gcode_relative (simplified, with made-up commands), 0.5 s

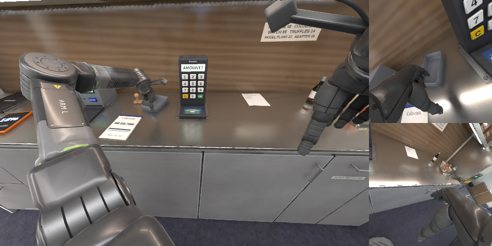R 365 58 307, 0 0 -100, 100 0 0, 96, tips 15 -12 123, 21 106 124, 4 106 125, -13 107 122, -28 104 102. L 397 724 88, 4 6 -100, -58 -81 -7, 61, tips 15 5 124, 15 -98 126, 6 -43 74, -10 -40 66, -21 -39 59. Camera 69 69 472, 53 61 -60, 74 -67 -3

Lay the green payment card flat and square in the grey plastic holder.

T1 G91 G1 X0.0 Y-0.1 Z0.0
T2 G91 G1 X53.0 Y-48.6 Z-11.9 A-0.7 B0.5 C-2.8 S38.6
T2 M100 (thumb) 0.1 -15.7 -6.5
T2 M100 (index) -0.9 14.2 -5.0
